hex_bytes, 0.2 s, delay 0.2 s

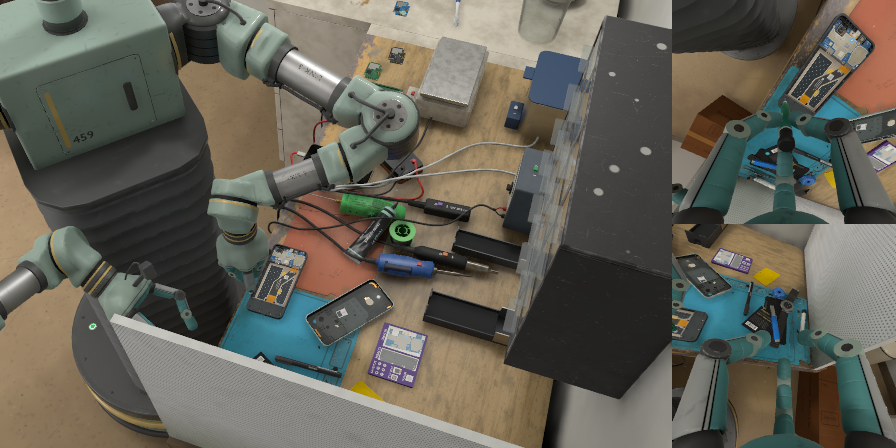R -250 1118 552, 78 50 -38, -51 15 -85, 36, tips 0 -26 146, 23 13 147, -22 12 146. L -150 1163 698, 0 100 0, 71 0 70, 6, tips 0 14 146, 9 -5 147, -8 -3 146. Base. Camera 1259, 1 82 58, 100 -1 0

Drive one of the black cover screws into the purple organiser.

800800800800800800BF98008008008008008008008008007F37FE7F57FF7FD293C41800800800800800800800800800800800800
